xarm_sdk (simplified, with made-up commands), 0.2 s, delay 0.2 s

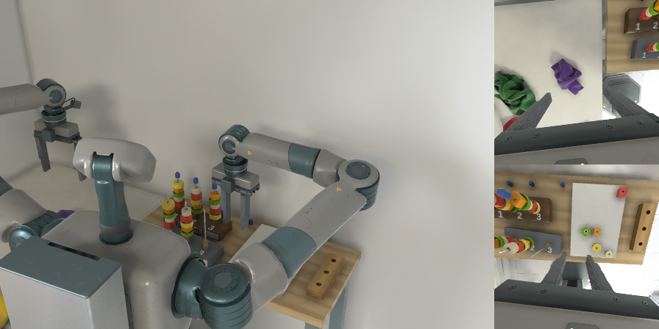R 497 -62 171, 1 1 -100, -16 -99 -1, 48. L 446 495 229, 0 0 -100, 0 -100 0, 128. Base. Camera -693 -616 1090, 80 35 -49, 40 -91 1
right.set_servo_cartesian([497.4, -61.9, 170.7, -179.6, -0.4, -9.4])
right.set_gripper_position(316)
left.set_servo_cartesian([446.2, 495.1, 229.0, 179.8, 0.1, 0.0])
left.set_gripper_position(850)
base.move(0.0, 0.0, 0.0)

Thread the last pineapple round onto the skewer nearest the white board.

right.set_servo_cartesian([487.5, -138.1, 93.1, -180.0, -0.2, -9.4])
left.set_servo_cartesian([446.4, 494.6, 229.1, 179.9, 0.2, 0.0])
base.move(0.0, 0.1, 0.0)
